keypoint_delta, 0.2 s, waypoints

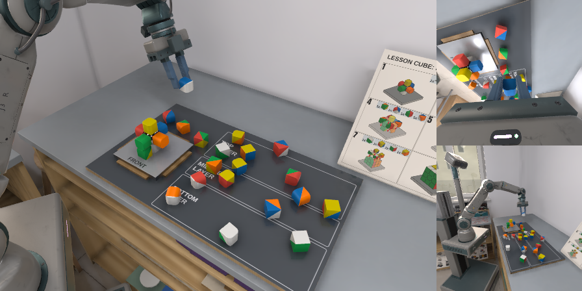R -96 407 737, 30 92 -26, 68 -1 73, 29. Camera 1351, 0 65 76, 100 -1 0

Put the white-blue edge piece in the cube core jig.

R484519513479500501450501445
